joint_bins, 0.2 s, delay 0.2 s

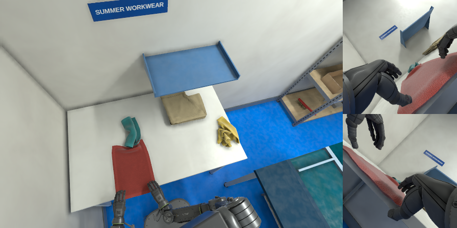R joints 1 10 -75 71 -90 -66 117, 344 28 3, 70 8 -71, 70 8 71, 55, tips 13 6 104, 18 73 105, 4 73 105, -10 73 102, -23 75 92. L joints -21 40 -32 95 41 29 -16, 367 188 55, 65 -30 -69, -63 29 -72, 55, tips 12 -6 105, 17 -73 105, 3 -73 105, -10 -73 102, -23 -75 92. Torso joints 871. Base. Camera 219 26 1214, 39 -26 -88, -46 -89 6

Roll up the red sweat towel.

128 128 128 128 128 128 128 174 128 128 128 128 128 128 128 128 128 128 128 128 128 128 128 142 122 120 111 124 131 135 173 128 128 128 128 128 128 128 128 128 128 128 128 128 128 128 128 128 128 128
